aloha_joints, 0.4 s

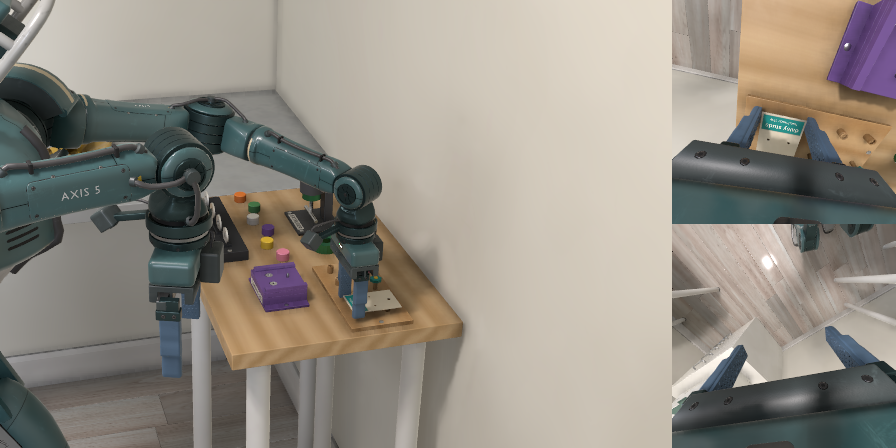R joints -21 124 36 104 123 -92 32, 394 -336 309, 0 0 -100, 0 100 0, 110. L joints 77 34 -84 66 81 -84 53, 575 245 28, 0 0 -100, -36 93 0, 61. Torso joints 355. Base. Camera 588 -1384 976, -2 90 -44, 100 5 4
[1.342, 0.592, -1.474, 1.150, 1.409, -1.466, 0.923, 0.55, -0.363, 2.166, 0.627, 1.821, 2.153, -1.603, 0.553, 1.00, 0.355, 0.000, 0.000, 0.000]

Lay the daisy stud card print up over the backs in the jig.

[1.362, 0.606, -1.464, 1.176, 1.416, -1.495, 0.934, 0.53, -0.362, 2.165, 0.627, 1.822, 2.152, -1.603, 0.553, 1.00, 0.355, 0.000, 0.000, 0.000]
